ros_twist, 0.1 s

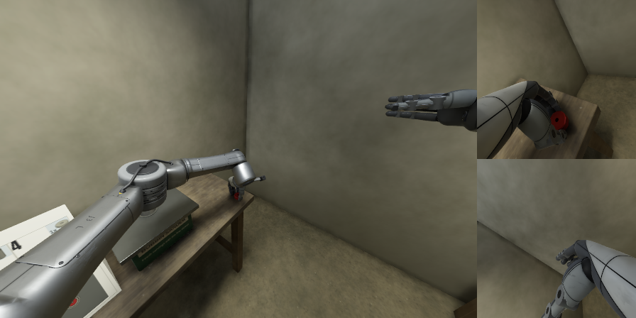R 507 -415 1229, 67 73 -11, 72 -68 -13, 104, tips 9 -10 133, 25 112 135, 7 113 135, -11 113 131. L 751 -56 744, 1 0 -100, -96 -28 -1, 34, tips 15 -26 134, 25 -76 135, 6 -76 135, -11 -72 131. Base. Camera 146 -10 1302, 87 -7 -50, -8 -100 0

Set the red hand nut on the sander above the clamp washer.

right_twist: {linear: {x: 0.000, y: 0.000, z: 0.000}, angular: {x: 0.00, y: 0.00, z: 0.00}}
right_gripper: {position: 0.104}
right_thumb: {thumb_x: 0.000, thumb_y: 0.000, thumb_z: 0.000}
right_index: {index_x: 0.000, index_y: 0.000, index_z: 0.000}
right_middle: {middle_x: 0.000, middle_y: 0.000, middle_z: 0.000}
right_ring: {ring_x: 0.000, ring_y: 0.000, ring_z: 0.000}
left_twist: {linear: {x: -0.006, y: 0.023, z: 0.127}, angular: {x: 0.00, y: -0.07, z: 0.09}}
left_gripper: {position: 0.018}
left_thumb: {thumb_x: 0.002, thumb_y: -0.012, thumb_z: -0.003}
left_index: {index_x: -0.001, index_y: 0.020, index_z: -0.001}
left_middle: {middle_x: 0.000, middle_y: 0.027, middle_z: -0.004}
left_ring: {ring_x: 0.000, ring_y: 0.000, ring_z: 0.000}
cmd_vel: {linear: {x: 0.000, y: 0.000}, angular: {z: 0.00}}
